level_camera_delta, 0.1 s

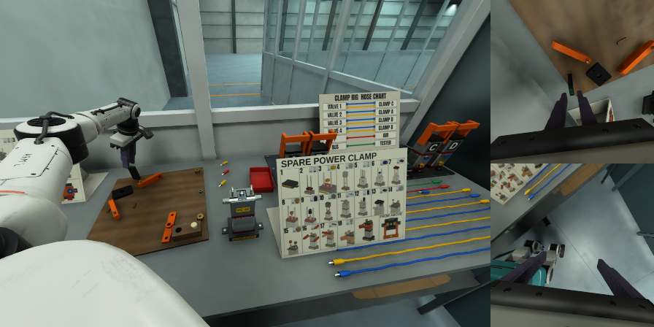R 363 214 -117, 0 100 0, 81 0 -59, 128. L -504 440 607, -37 93 4, -11 0 -99, 25. Base. Head 36 36. Camera 542, 0 59 81, 100 0 0

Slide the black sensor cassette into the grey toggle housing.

R500500500 L501516500500500500500 B500500500 E500500
